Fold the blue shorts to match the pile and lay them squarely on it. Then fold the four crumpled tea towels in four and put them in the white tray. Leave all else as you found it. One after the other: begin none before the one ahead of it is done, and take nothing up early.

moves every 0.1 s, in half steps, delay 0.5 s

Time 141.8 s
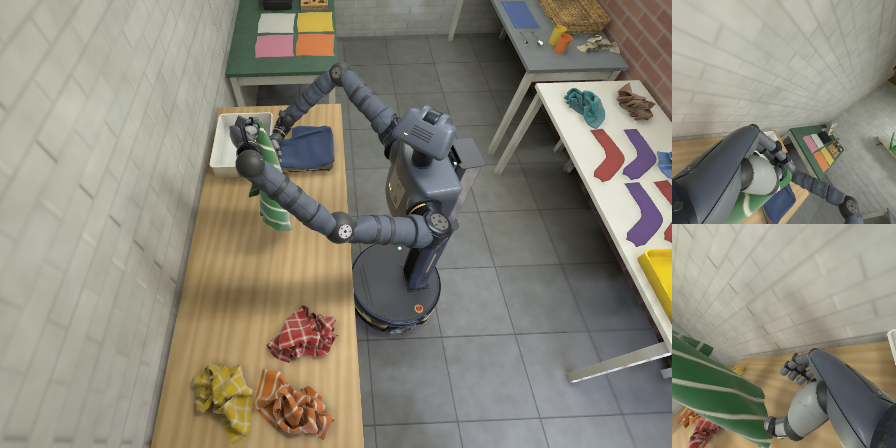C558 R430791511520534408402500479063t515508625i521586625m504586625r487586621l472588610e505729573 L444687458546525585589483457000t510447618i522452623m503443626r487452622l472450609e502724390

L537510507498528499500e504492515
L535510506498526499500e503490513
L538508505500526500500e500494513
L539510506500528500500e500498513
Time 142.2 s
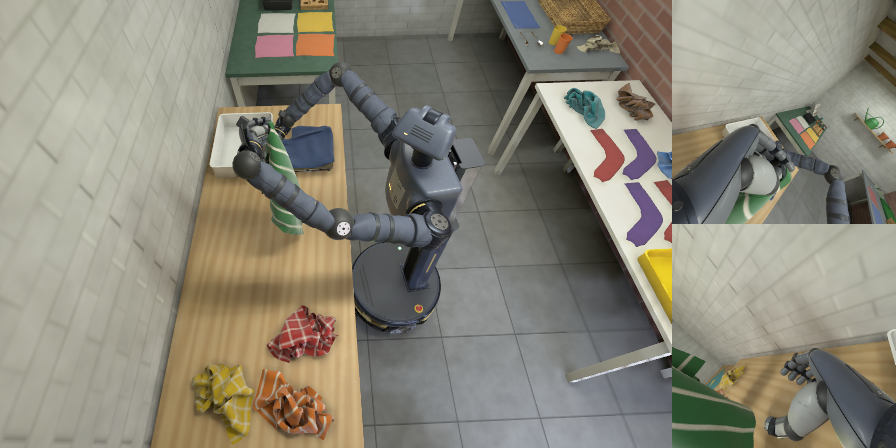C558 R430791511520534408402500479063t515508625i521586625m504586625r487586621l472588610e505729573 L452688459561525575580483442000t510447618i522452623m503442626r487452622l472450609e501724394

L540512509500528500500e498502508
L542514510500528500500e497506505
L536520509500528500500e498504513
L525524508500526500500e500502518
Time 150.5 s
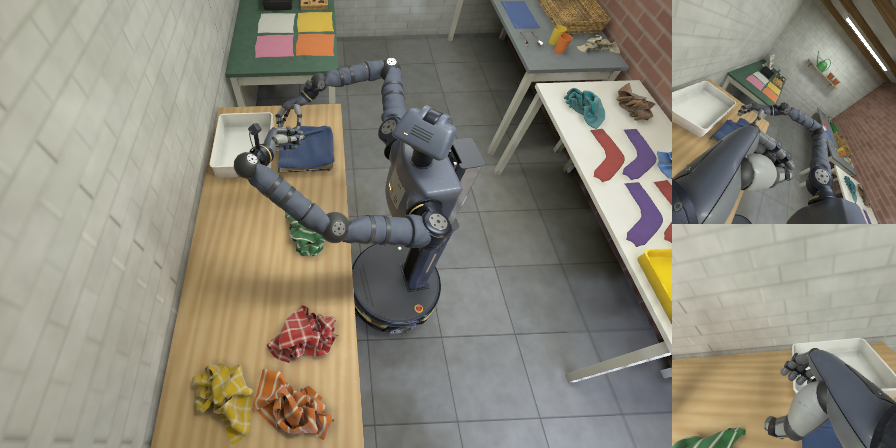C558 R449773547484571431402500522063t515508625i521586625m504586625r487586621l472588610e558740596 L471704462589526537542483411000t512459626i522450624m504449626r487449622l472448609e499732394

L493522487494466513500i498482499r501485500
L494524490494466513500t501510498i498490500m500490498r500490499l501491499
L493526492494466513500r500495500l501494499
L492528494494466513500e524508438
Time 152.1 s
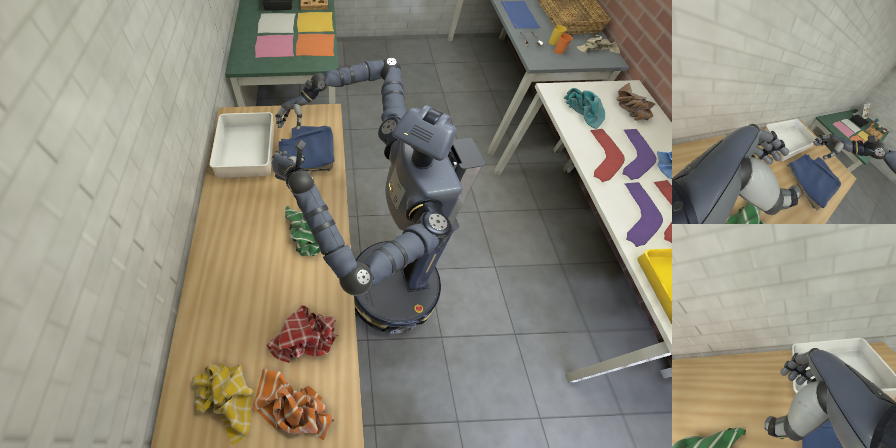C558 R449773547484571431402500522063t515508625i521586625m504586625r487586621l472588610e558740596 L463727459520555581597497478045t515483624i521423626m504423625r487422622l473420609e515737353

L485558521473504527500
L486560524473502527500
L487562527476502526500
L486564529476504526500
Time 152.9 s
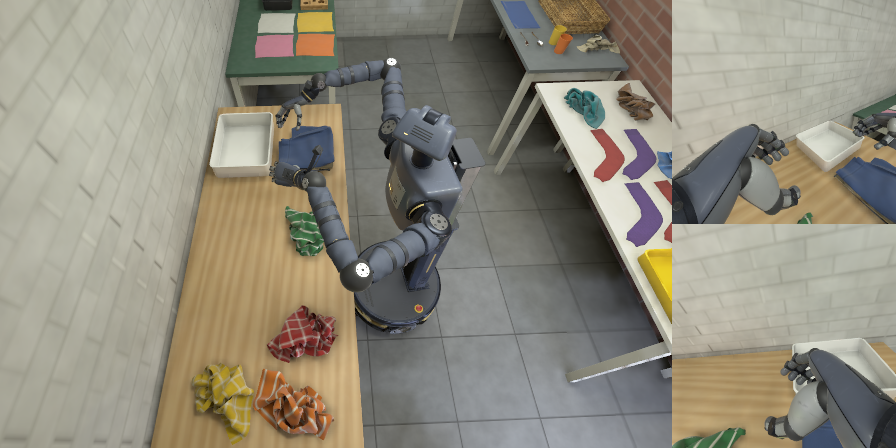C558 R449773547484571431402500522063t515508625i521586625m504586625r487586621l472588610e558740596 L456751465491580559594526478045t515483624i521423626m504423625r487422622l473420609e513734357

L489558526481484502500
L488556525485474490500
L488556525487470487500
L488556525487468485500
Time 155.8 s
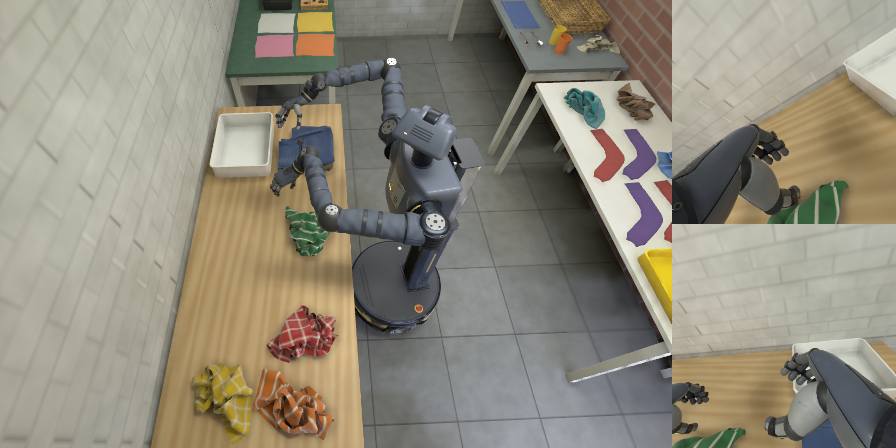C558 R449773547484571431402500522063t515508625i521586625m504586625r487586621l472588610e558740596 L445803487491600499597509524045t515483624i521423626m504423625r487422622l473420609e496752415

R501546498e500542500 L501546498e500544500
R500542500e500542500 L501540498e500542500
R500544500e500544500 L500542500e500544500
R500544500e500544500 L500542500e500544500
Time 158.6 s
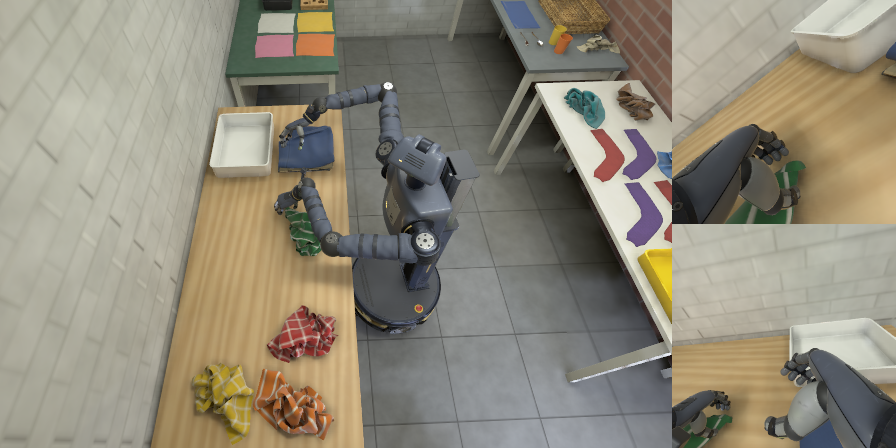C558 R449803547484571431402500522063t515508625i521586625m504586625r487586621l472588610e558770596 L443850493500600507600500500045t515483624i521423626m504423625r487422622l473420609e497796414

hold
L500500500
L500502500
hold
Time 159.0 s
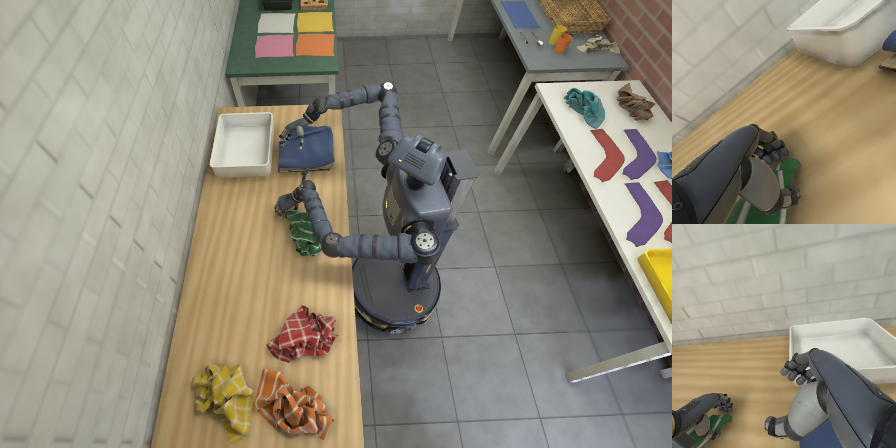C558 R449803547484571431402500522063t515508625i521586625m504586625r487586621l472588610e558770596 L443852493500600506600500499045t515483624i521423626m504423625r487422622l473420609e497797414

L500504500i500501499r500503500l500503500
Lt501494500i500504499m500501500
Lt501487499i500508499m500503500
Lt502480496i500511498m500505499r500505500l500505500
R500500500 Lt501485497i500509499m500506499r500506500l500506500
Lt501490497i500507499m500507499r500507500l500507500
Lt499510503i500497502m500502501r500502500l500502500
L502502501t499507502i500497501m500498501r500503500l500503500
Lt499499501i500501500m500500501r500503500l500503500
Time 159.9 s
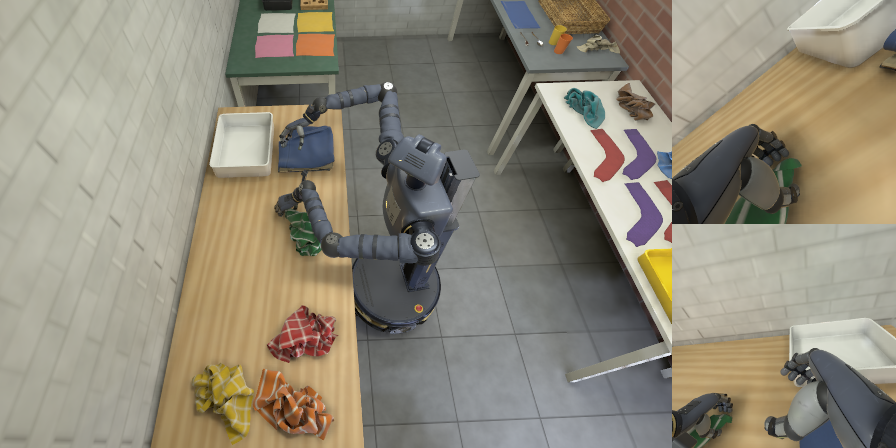C558 R449803547484571431402500522063t515508625i521586625m504586625r487586621l472588610e558770596 L443852493499600506600501499034t515475624i521428625m504424625r487425622l473423609e497797414

L500504500t499505501i500497500m500500501r500499500l500499500
Lt499503501i500500501m500502501r500500499l500499500
Lm500503501r500499500l500499500
Lt501495499i500503499m500499500r500503500l500503500
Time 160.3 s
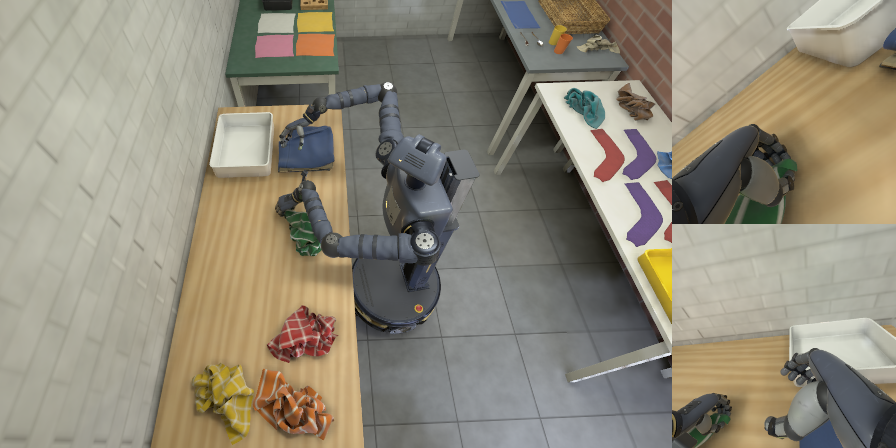C558 R449803547484571431402500522063t515508625i521586625m504586625r487586621l472588610e558770596 L443853493500600506600500499021t516468623i521434625m504430624r487431622l473429609e497797414

Lt501486497i500507498m500501500r500503500l500504500
L503504499t502479494i500510497m500503499r500503500
R500500500
Li500506499m501505500r500502500l500502500
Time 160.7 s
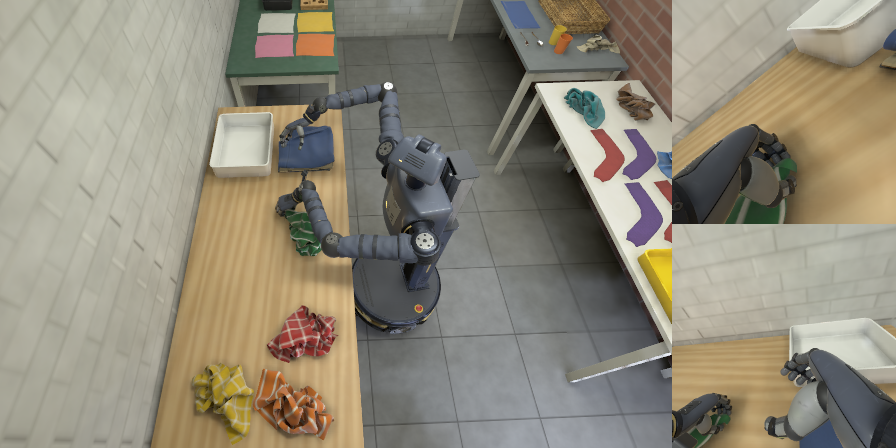C558 R449803547484571431402500522063t515508625i521586625m504586625r487586621l472588610e558770596 L443852493499600506600501499025t515471624i521432625m504431624r487432621l473430609e497797414

Lt501495498r500503500l500502500
L500504500t501495498i500505499m500503500l500503500
Lt501494498i500506498m500503500r500503500
Ll500502500
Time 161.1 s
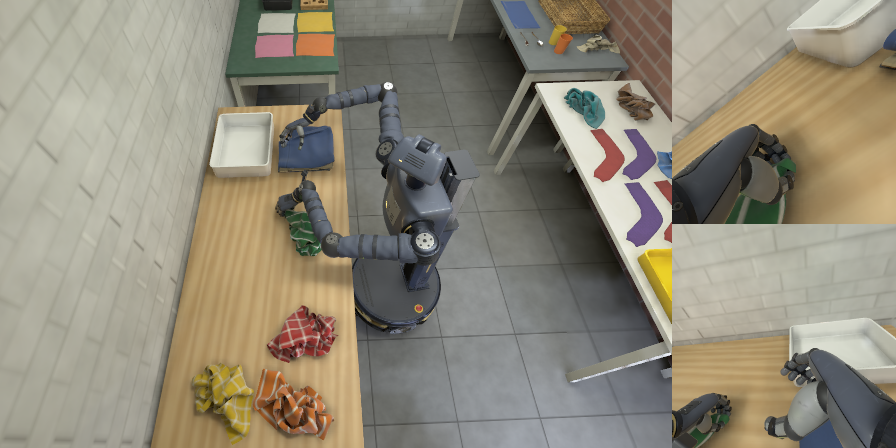C558 R449803547484571431402500522063t515508625i521586625m504586625r487586621l472588610e558770596 L443853493499600506600501499006t516457620i521440623m504432624r487435622l473433609e497797414

Lt501494498r500502500
Lt501493498m500502500l500502500
Li499507498
Lm500502500r500501500
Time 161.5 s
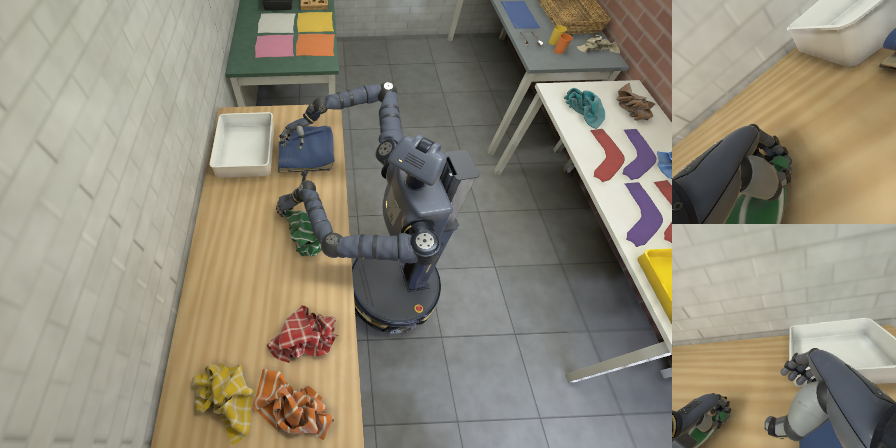C558 R449803547484571431402500522063t515508625i521586625m504586625r487586621l472588610e558770596 L443853493499600506600501499001t516454619i521441624m504436623r487437622l472436609e497797414

Lt501493497i499508498r500502500l500501500
Lm500502500
Ll500501500
Lt501492497i499509497m500502500r500501500
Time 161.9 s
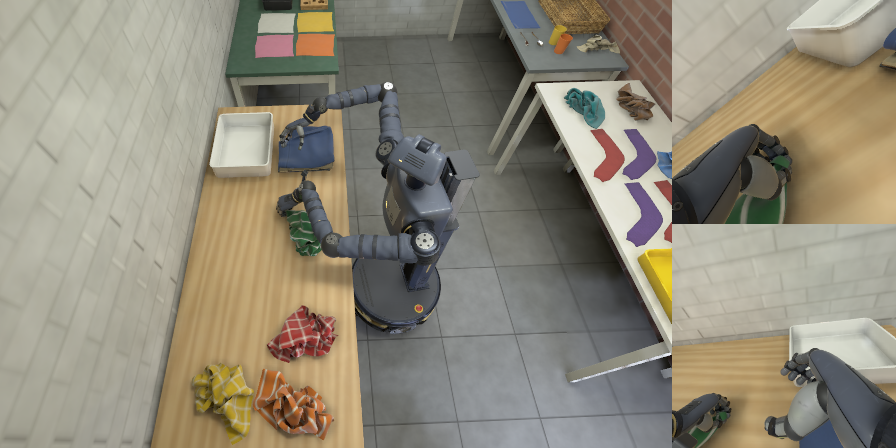C558 R449803547484571431402500522063t515508625i521586625m504586625r487586621l472588610e558770596 L443853493499600506600501499000t516453620i521441624m504438623r487439622l472438609e497797414

Lr500501500l500501500
Lm500502500
Lr500501500l500501500
hold
Lt501491496i500510497
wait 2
L501490498502500501500m500503499r500501500
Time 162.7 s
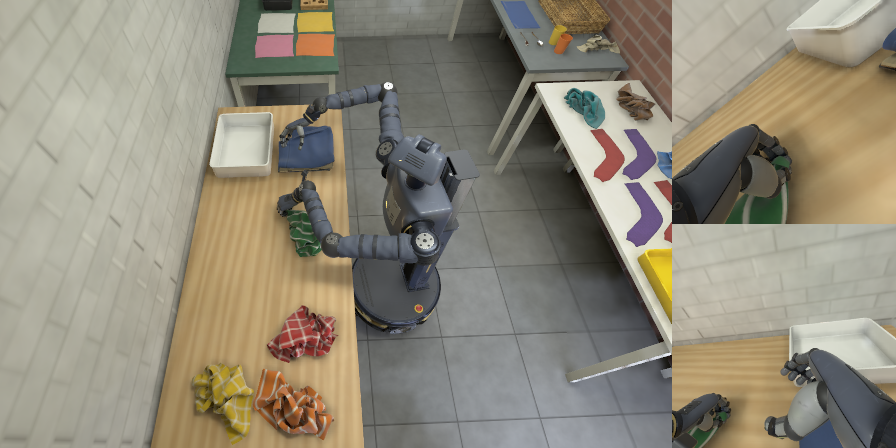C558 R449803547484571431402500522063t515508625i521586625m504586625r487586621l472588610e558770596 L443853493499600506600501499000t516453620i521441625m504439624r487442622l472441609e497797414

L502472496
L501450494500502504500l500501500
L501438489499504506500
L502432487501506507500
L502434483501504507500
L503434481501504507500e495464473
L505436480501504507500e497464470
L507436477502504510500e496466467
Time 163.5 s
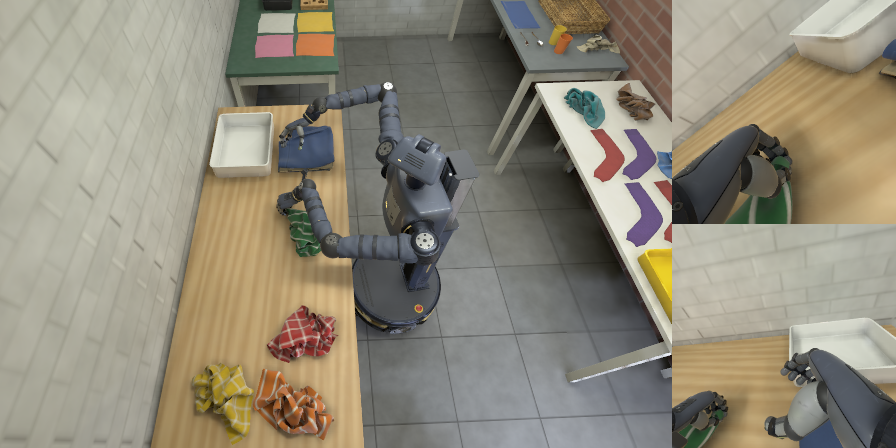C558 R449803547484571431402500522063t515508625i521586625m504586625r487586621l472588610e558770596 L443844492497600507600504497000t516453620i521441625m504439624r487443622l472441609e496793411

L506438474502504510500e501464462
L508438470500504509500e502466465
L509440469501504507500
L510442467501504507500
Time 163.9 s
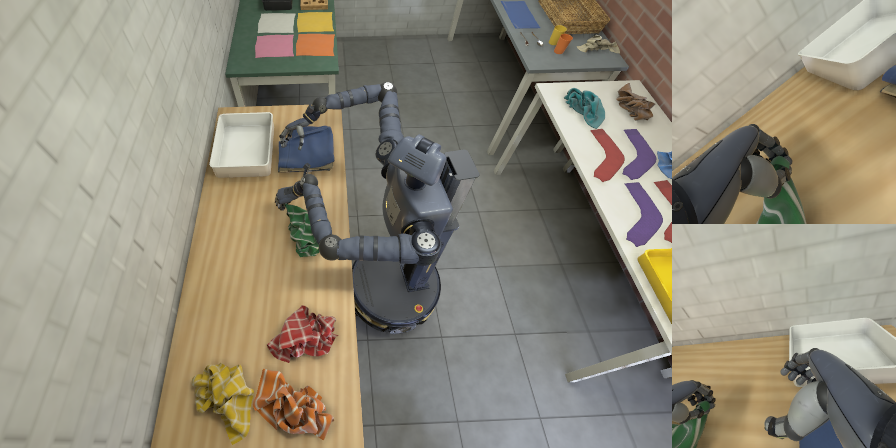C558 R449803547484571431402500522063t515508625i521586625m504586625r487586621l472588610e558770596 L443831489492599508599509495000t516453620i521441625m504439624r487443622l472442609e495786405

L510444467501504507500
L508456470501502507500
L506468479500502504500
L504484488
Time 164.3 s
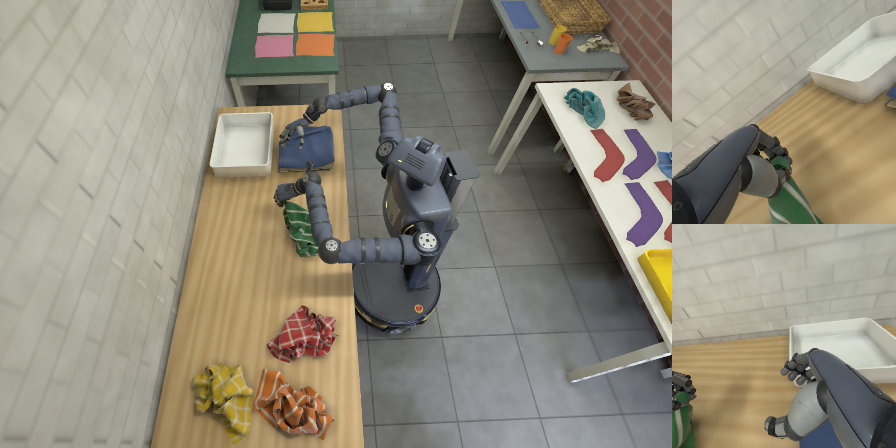C558 R449803547484571431402500522063t515508625i521586625m504586625r487586621l472588610e558770596 L445816483484598509598516491000t516453620i521441625m504439624r487443622l472442609e496779397

hold
hold
hold
hold
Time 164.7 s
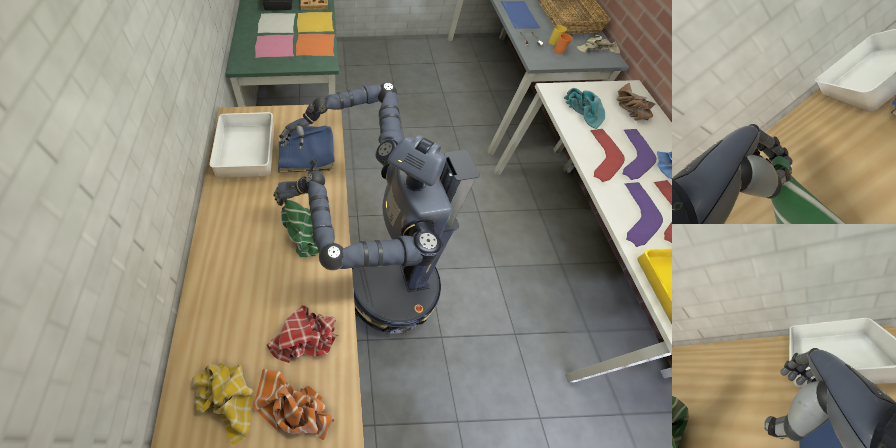C558 R449803547484571431402500522063t515508625i521586625m504586625r487586621l472588610e558770596 L446807477480597510597521490000t516453620i521441625m504439624r487443622l472442609e497775390

hold
hold
hold
hold
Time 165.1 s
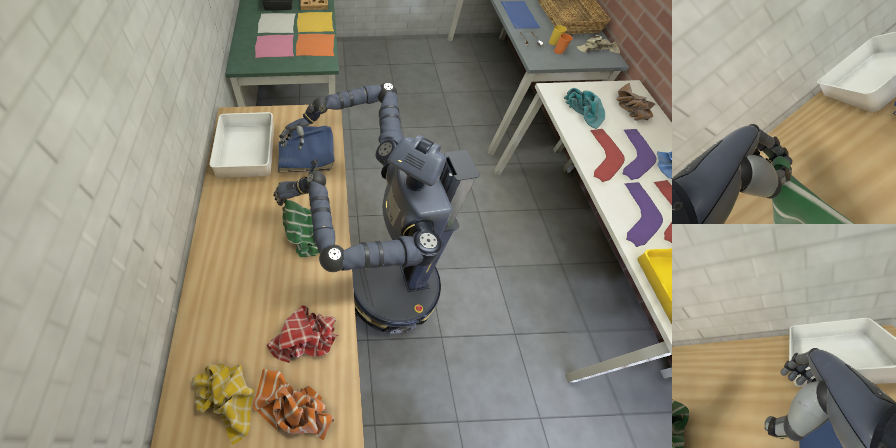C558 R449803547484571431402500522063t515508625i521586625m504586625r487586621l472588610e558770596 L447806476480597510597521489000t516453620i521441625m504439624r487443622l472442609e497775389

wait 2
L500486496500502504500
L503470490499504506500
L505454485501506507500e507474481
L509444482500508509500
L508438479500510509500
L507436481500510509500
L504438482499510511500
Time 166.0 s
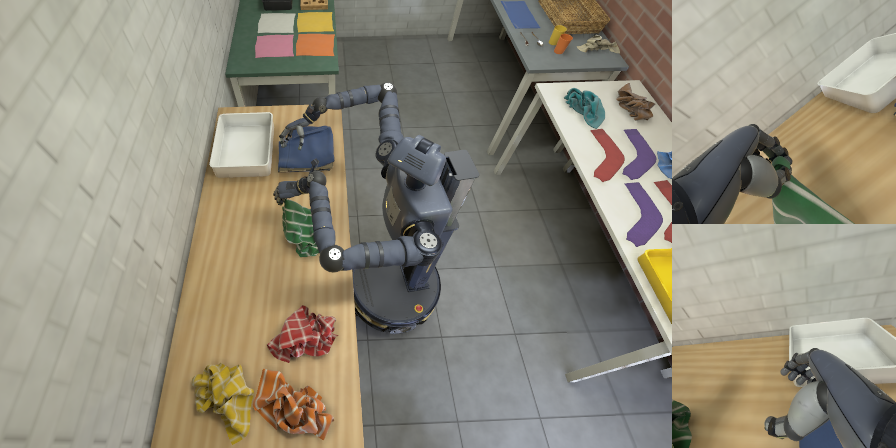C558 R449803547484571431402500522063t515508625i521586625m504586625r487586621l472588610e558770596 L447803475478597510596524488000t516453620i521441625m504439624r487443622l472442609e497774388

L506438483499510511500
L506438483500508509500e513472478
L505436485502508510500e515468479
L505436485502510510500e514474480
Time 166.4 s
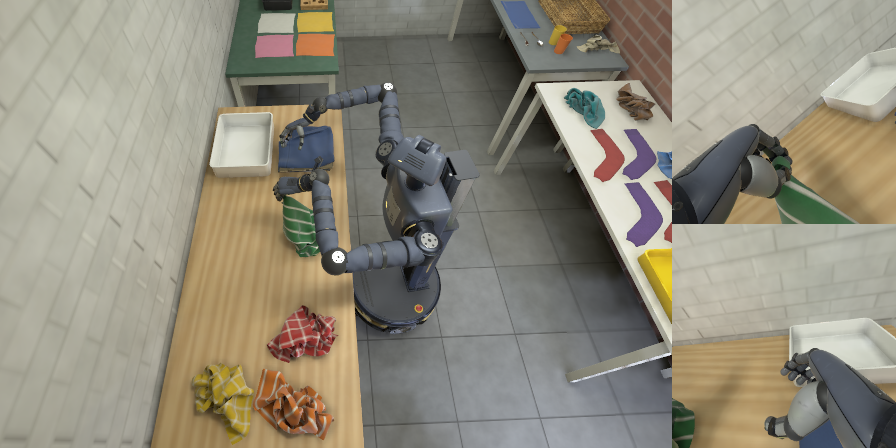C558 R449803547484571431402500522063t515508625i521586625m504586625r487586621l472588610e558770596 L448788471471595512593531481000t516453620i521441625m504439624r487443622l472442609e500768383

L505436485499510511500
L504436484499508511500
L504434487501510512500
L504436488502510510500
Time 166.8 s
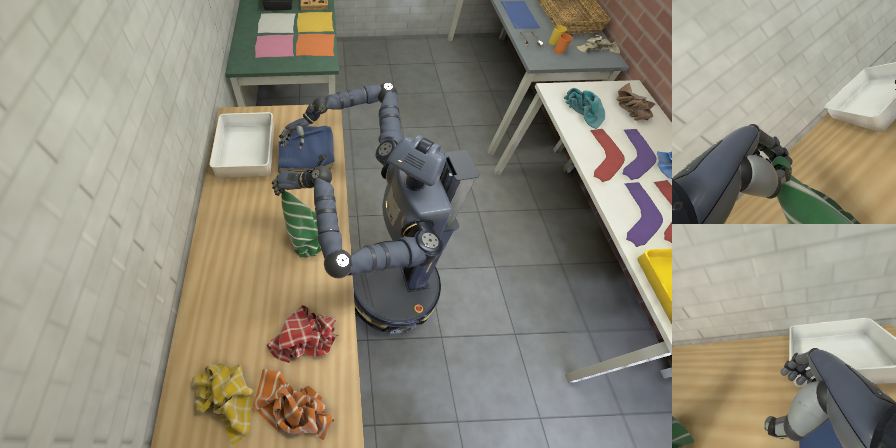C558 R449803547484571431402500522063t515508625i521586625m504586625r487586621l472588610e558770596 L449777468466593514590537476000t516453620i521441625m504439624r487443622l472442609e503762378

L502436487502510510500
L501436489504512511500
L501436489506512510500
L502436487506514510500e512486484
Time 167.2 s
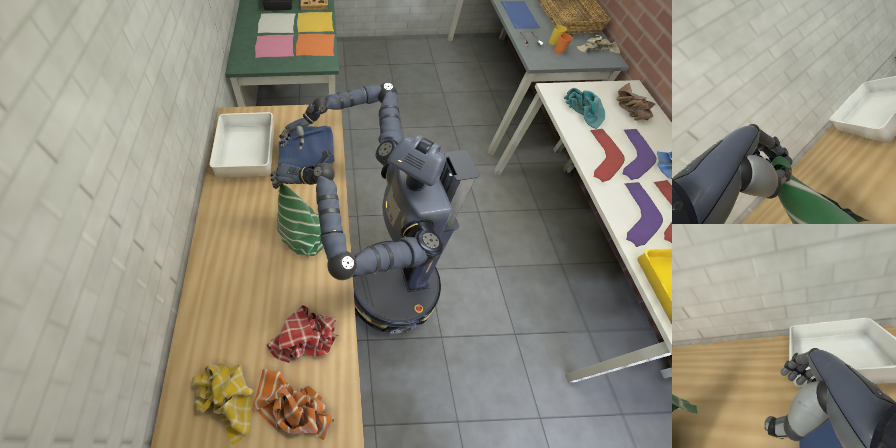C558 R449803547484571431402500522063t515508625i521586625m504586625r487586621l472588610e558770596 L450763465459590517584544469000t515453620i521441625m504440624r487443622l472442609e505758374

L502436487506514510500
L504436488506514510500t502490496
L503436490508514511500
L500436491508514511500i499510497
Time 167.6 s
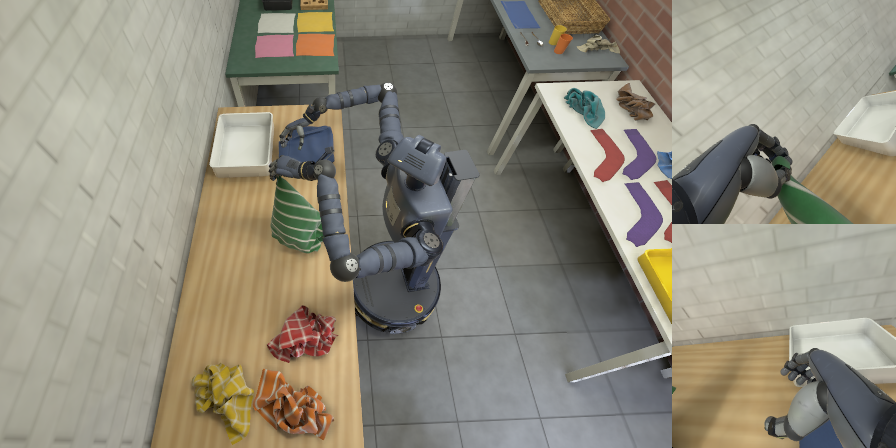C558 R449803547484571431402500522063t515508625i521586625m504586625r487586621l472588610e558770596 L450747463454586524577552463000t515453620i521441625m504440624r487443622l472442609e507756372

L500436491506514510500m500503499r500501500
L502436492505514512500l500501500
L502436492508514511500t502489495
L502436492508514511500i500510496r500501500
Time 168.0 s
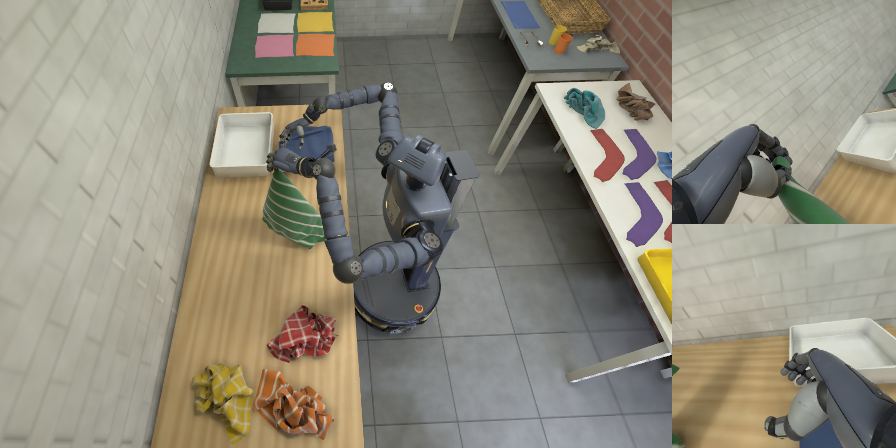C558 R449803547484571431402500522063t515508625i521586625m504586625r487586621l472588610e558770596 L450735461451581531570558458000t515453621i521441625m504440624r487443622l472442609e509753370

L502438492506514510500m500502500
L501450494504510509500i500511496e504486506
L499464497504508506500e504488504
L501480498l500501500
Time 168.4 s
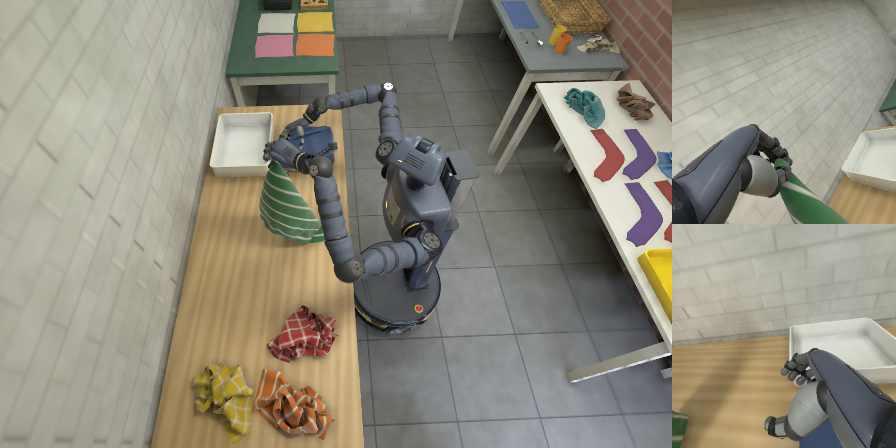C558 R449803547484571431402500522063t515508625i521586625m504586625r487586621l472588610e558770596 L450721460449576540560565454000t515453621i520442625m504441623r487444622l472442609e510752370

L501492498502502501500m500502499r500501500
Lt503489495
hold
hold
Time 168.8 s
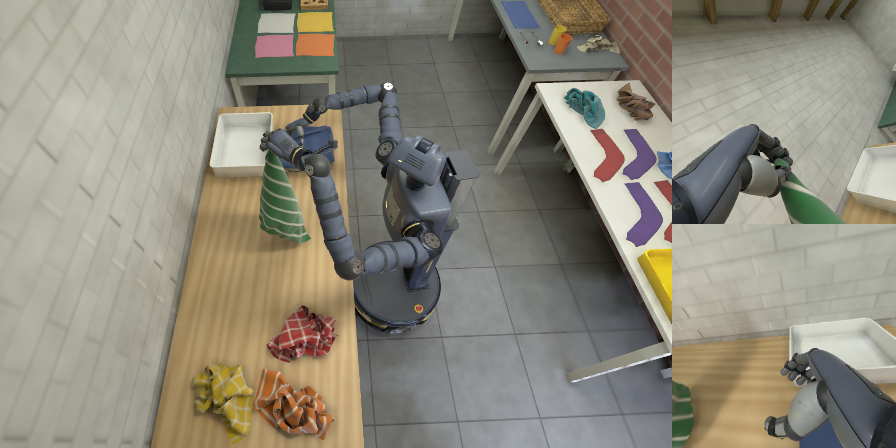C558 R449803547484571431402500522063t515508625i521586625m504586625r487586621l472588610e558770596 L450709459448571548552571452000t514453621i522443625m504442624r487445622l472442609e510749372

hold
hold
hold
hold
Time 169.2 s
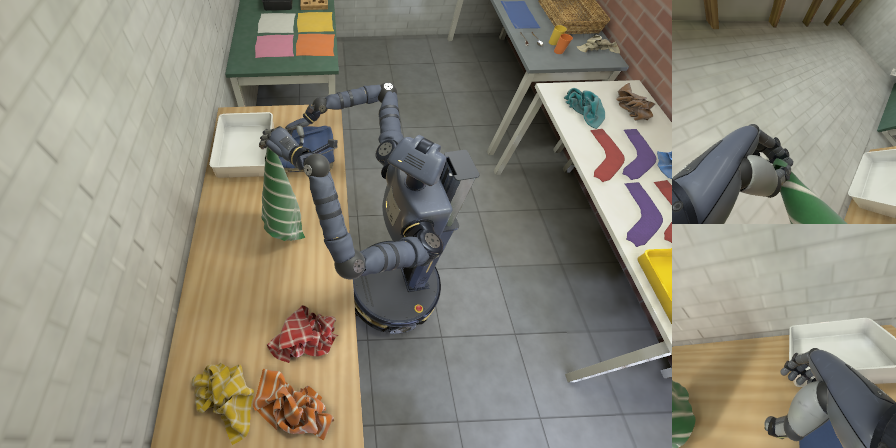C558 R449803547484571431402500522063t515508625i521586625m504586625r487586621l472588610e558770596 L450709459448571548552571452000t514453621i522443625m504442624r487445622l472443609e510749372

hold
hold
hold
hold
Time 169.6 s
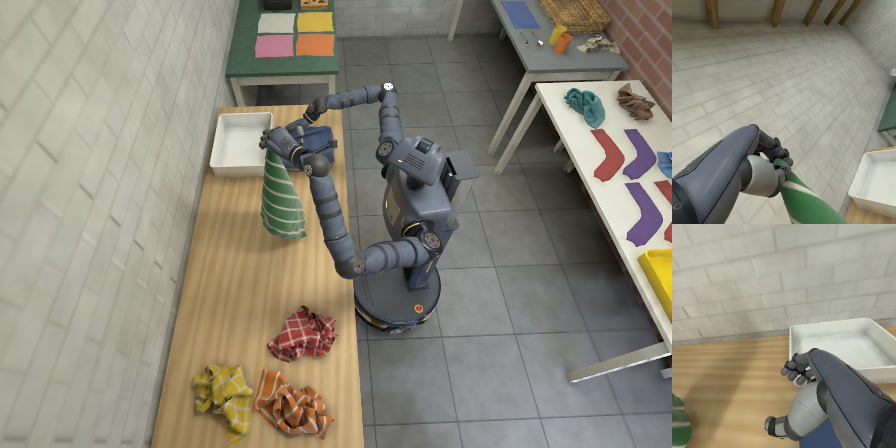C558 R449803547484571431402500522063t515508625i521586625m504586625r487586621l472588610e558770596 L450709459448571548552571452000t514453621i522443625m504442624r487446622l472443609e510749372

hold
L502500501
hold
hold
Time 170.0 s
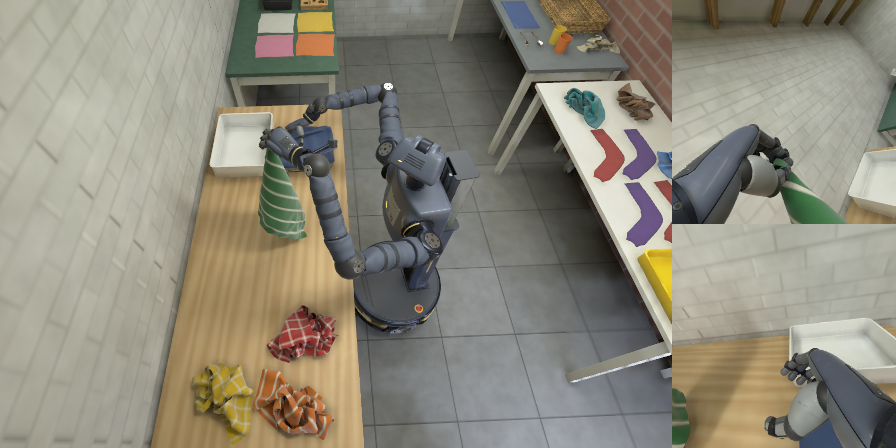C558 R449803547484571431402500522063t515508625i521586625m504586625r487586621l472588610e558770596 L450709459448571548552571452000t514453621i522443625m504442624r487446622l472443609e510749372

hold
hold
hold
hold
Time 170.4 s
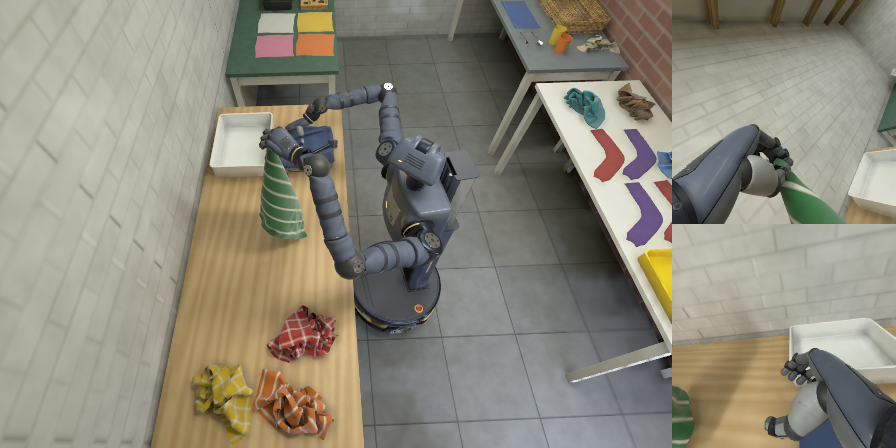C558 R449803547484571431402500522063t515508625i521586625m504586625r487586621l472588610e558770596 L450709459448571548552571452000t514453621i522443625m504442624r487446622l472443609e510749372

hold
hold
hold
hold
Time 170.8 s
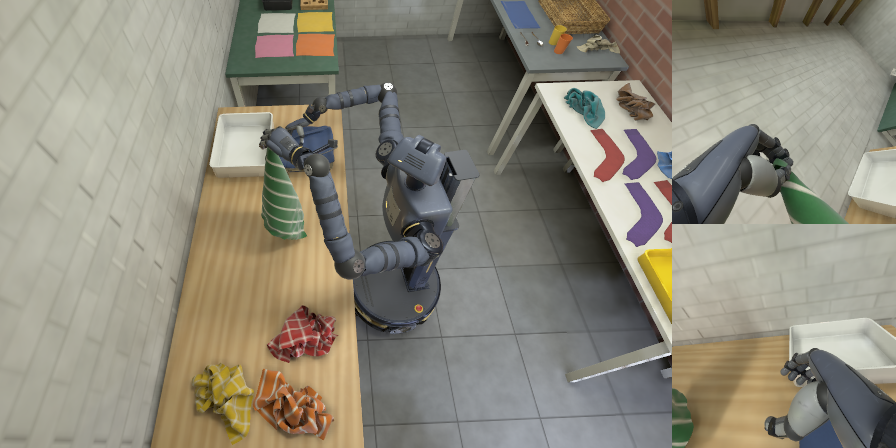C558 R449803547484571431402500522063t515508625i521586625m504586625r487586621l472588610e558770596 L450709459448571548552571452000t514453621i522443625m504442624r487446622l472443609e510749372

hold
hold
hold
hold
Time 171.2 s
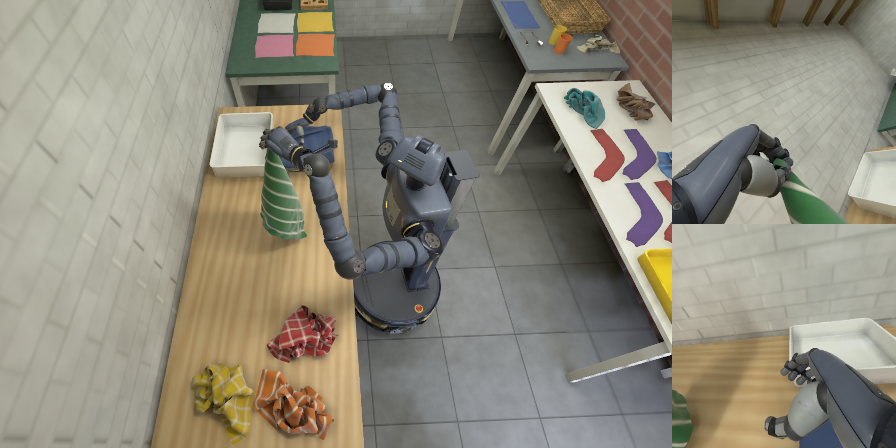C558 R449803547484571431402500522063t515508625i521586625m504586625r487586621l472588610e558770596 L450709459448571548552571452000t514453621i522443625m504442624r487446622l472443609e510749372

hold
hold
hold
hold
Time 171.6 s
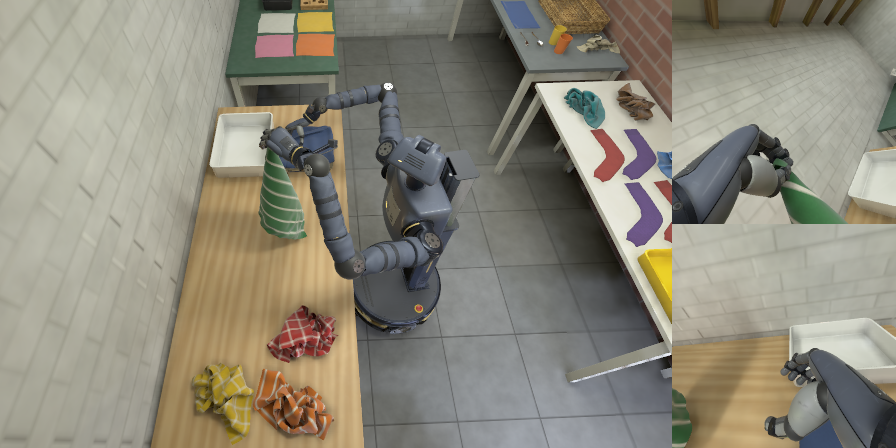C558 R449803547484571431402500522063t515508625i521586625m504586625r487586621l472588610e558770596 L450709459448571548552571452000t514453621i522443625m504442624r487446622l472443609e510749372

hold
hold
hold
R499494484498500499500t500505500i500495500m500495500r500495500l501497500
R497486465496498500500t500512500i500488500m500488500r500488500l501490500
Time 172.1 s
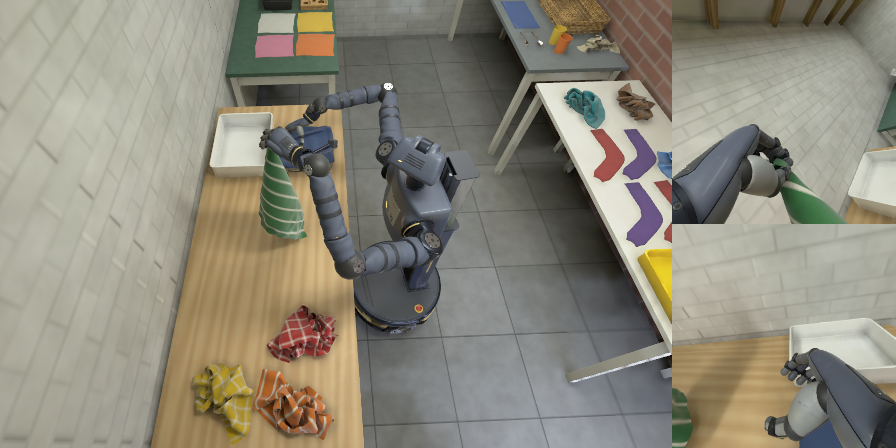C558 R449803547484571431402500522063t515508625i521586625m504586625r487586621l472588610e558770596 L450709459448571548552571452000t514453621i522443625m504442624r487446622l472443609e510749372

R494480445495498502500
R492474431495498502500t500508499i500496500m500498500r500495500
R491472424493498501500t500500499i500498500m500498500r500498500l499501499
R492472422493498501500t500505499i500496499m500498500l499497500
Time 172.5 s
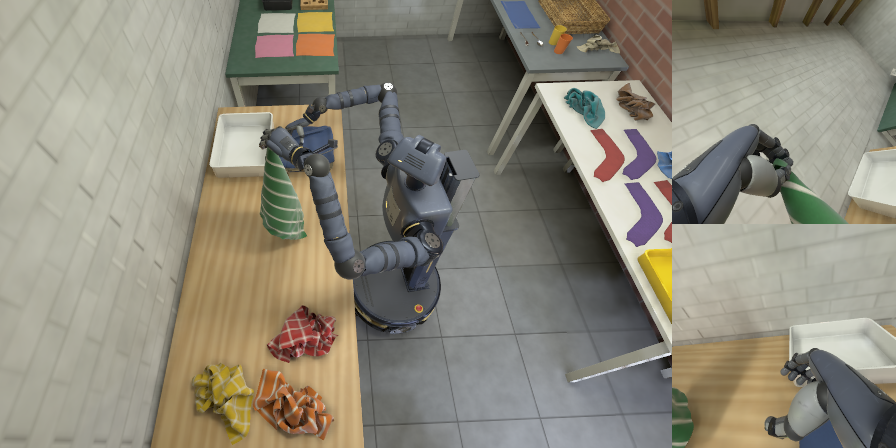C558 R449802546484571431402500522061t515509625i521585625m504585625r487585621l472588610e557770596 L450709459448571548552571452000t514453621i522443625m504442624r487446622l472443609e510749372

R491470424493498501500t501517496i499489498m500493499
R491470424493498501500t500502500i500499500m501500500l500497500
R491470424492498503500t501510498i500495499m500497499
R491470424494498504500t499490502i500505501m500502501
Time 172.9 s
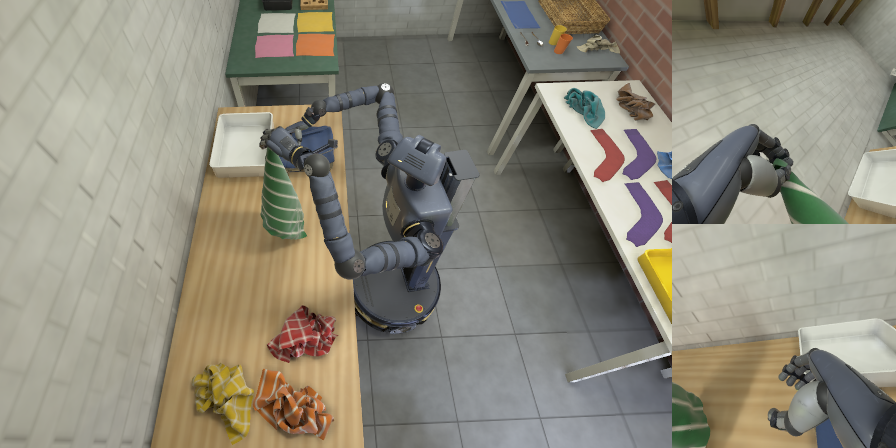C558 R447797532485567428402500521041t515520624i521575625m504577625r487575621l473579609e551773596 L450709459448571548552571452000t514453621i522443625m504442624r487446622l472443609e510749372

R492470422495498502500
R492470422493498501500
R491472424493498501500
R492472427493498501500
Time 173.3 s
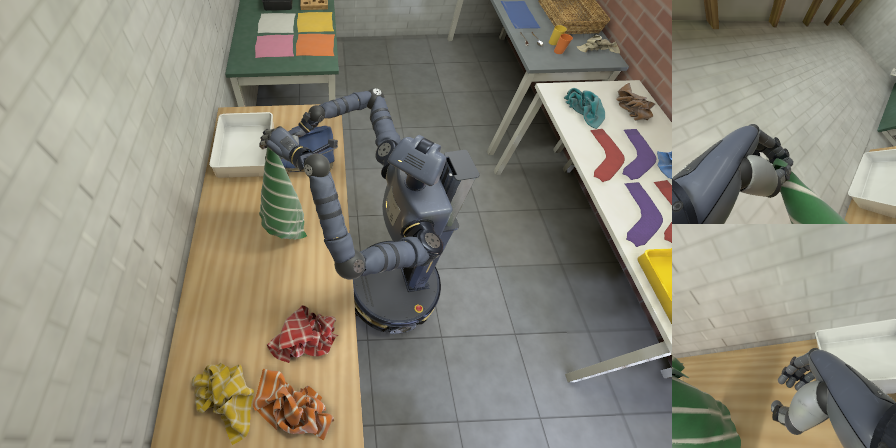C558 R445791516485563424402500519029t515527623i521570625m504573625r487574621l472576609e539782595 L450709459448571548552571452000t514453621i522443625m504442624r487446622l472443609e510749372

R495478439495498502500
R497484456496498503500
R498492477
hold
